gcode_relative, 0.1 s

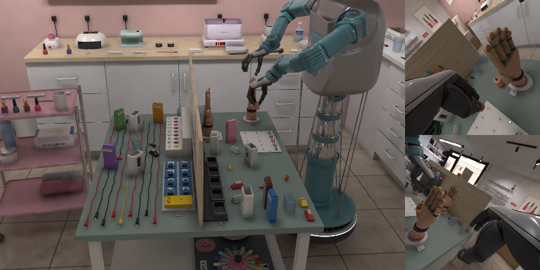R 385 -196 207, 28 36 -89, 84 36 41, 58, tips 15 10 124, 21 83 125, 4 83 125. L 405 133 164, 0 0 -100, -94 33 0, 7, tips 16 -36 124, 22 -57 125, 4 -60 125. Base. Camera 764 1960 921, -5 -89 -45, -100 5 0

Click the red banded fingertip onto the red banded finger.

T1 G91 G1 X0.0 Y0.0 Z0.0 A0.0 B0.0 C0.0 S58.5
T2 G91 G1 X-0.1 Y-16.6 Z6.6 A-0.1 B0.1 C3.0 S0.0
